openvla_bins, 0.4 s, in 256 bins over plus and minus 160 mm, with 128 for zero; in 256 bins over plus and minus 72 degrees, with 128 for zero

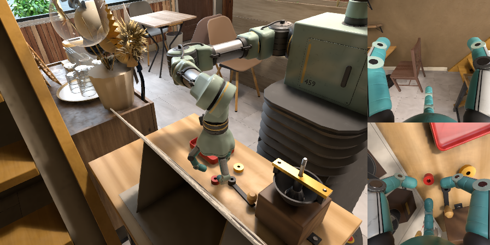R 87 136 673, 7 82 57, 97 8 -23, 46, tips 0 -31 133, 27 15 133, -27 15 133. L 446 63 136, -73 48 -48, -66 -69 31, 142, tips 0 82 147, 71 -41 147, -71 -41 147. Base. Camera 540, -7 -82 -57

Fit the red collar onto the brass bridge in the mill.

130 143 139 128 128 128 68 128 131 128 125 126 128 131 126 128 128 128 128 128 128 128 255 128 128 128 128 128 128 128 128 128 128 128 128
